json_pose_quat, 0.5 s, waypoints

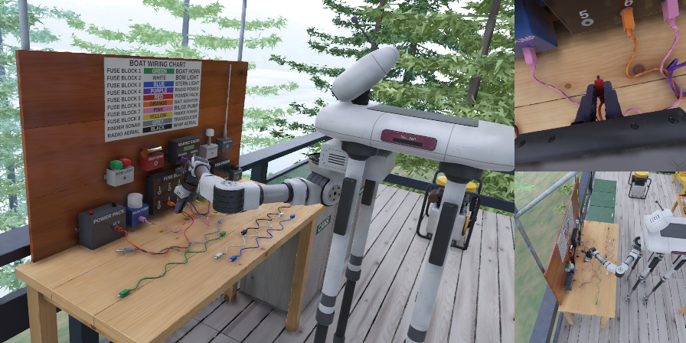R 799 83 76, 38 0 -92, -1 -100 -1, 13. Base. Camera -141 1242 732, 44 -85 -30, -87 -49 11
{"arm": {"position": [0.799, 0.083, 0.076], "rotation": [0.002, -0.981, 0.007, -0.195], "gripper": 0.013}, "base": [0.000, 0.000, 0.000]}

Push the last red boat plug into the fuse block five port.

{"arm": {"position": [0.838, 0.083, 0.068], "rotation": [-0.002, -0.935, 0.006, -0.355], "gripper": 0.000}}
